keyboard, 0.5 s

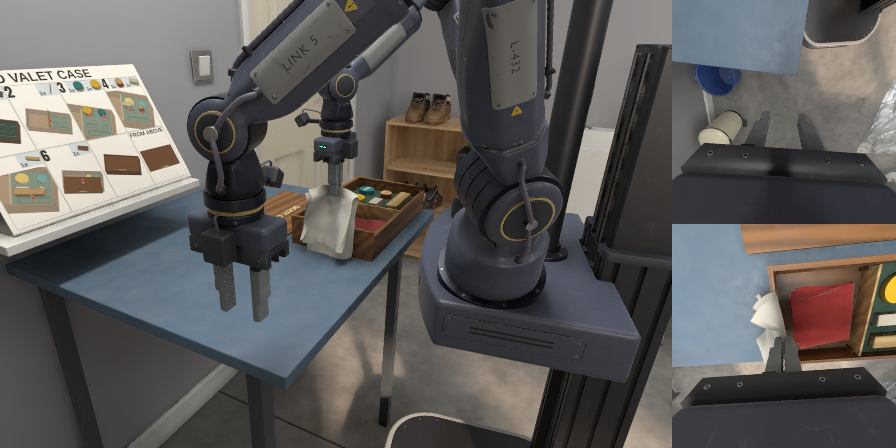R 2 305 918, 0 100 0, 46 0 89, 2. L -113 309 470, 0 100 0, 90 0 -44, 40. Base. Camera 451, 0 39 92, 100 -1 0

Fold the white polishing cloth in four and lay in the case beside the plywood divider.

R> d35 f50 w66 x1
